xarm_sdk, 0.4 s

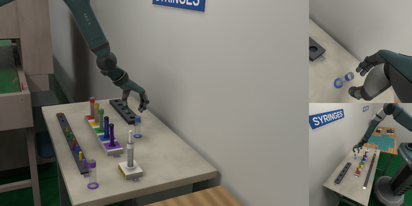R 612 -193 128, 0 0 -100, 94 -35 0, 39, tips 15 20 124, 24 74 125, 7 74 125. Base. Camera -145 -1120 597, 64 69 -34, 74 -67 3
arm.set_servo_cartesian([611.8, -193.0, 127.9, -179.8, 0.2, 69.5])
arm.set_gripper_position(347)
arm.move_thumb(15.2, 19.8, 124.1)
arm.move_index(23.7, 73.7, 125.0)
arm.move_middle(6.7, 74.2, 125.4)
base.move(0.0, 0.0, 0.0)

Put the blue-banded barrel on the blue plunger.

arm.set_servo_cartesian([635.9, -186.5, 117.7, -180.0, 0.2, 70.6])
arm.set_gripper_position(350)
arm.move_thumb(15.3, 19.3, 124.4)
arm.move_middle(6.6, 74.2, 125.5)
